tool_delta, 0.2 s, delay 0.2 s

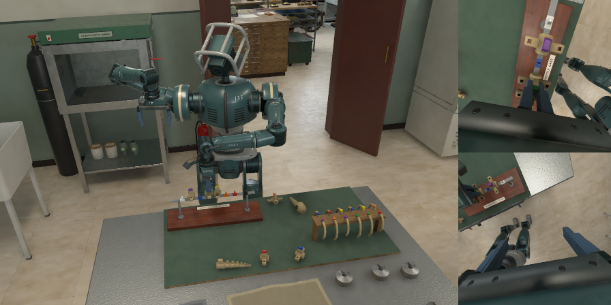R -343 665 1468, 0 100 0, -100 0 2, 110. L -121 905 1311, -1 100 -1, -13 0 99, 9. Base. Camera 1079, -2 49 87, 100 3 0

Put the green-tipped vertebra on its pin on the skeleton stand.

R500500500 L500500504500501500491
